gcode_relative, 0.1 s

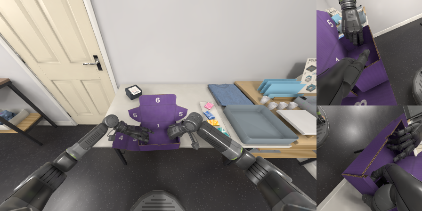R 445 -112 811, 36 -25 -90, -5 96 -29, 4, tips 15 35 123, 23 55 122, 1 53 122, -11 46 60, -22 42 51. L 410 116 795, -20 -18 -96, -20 97 -14, 0, tips 56 -104 74, 21 -84 125, 4 -93 126, -18 -143 99, -40 -121 88. Base. Head 0 41. Camera 88 0 1408, 73 0 -68, 0 -100 0

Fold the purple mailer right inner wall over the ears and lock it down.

T1 G91 G1 X-0.1 Y0.0 Z-2.7 A-1.5 B0.2 C0.0 S0.0
T1 M100 (thumb) -0.9 -0.4 0.6
T1 M100 (middle) 0.9 -1.8 0.0
T2 G91 G1 X0.0 Y-1.5 Z0.9
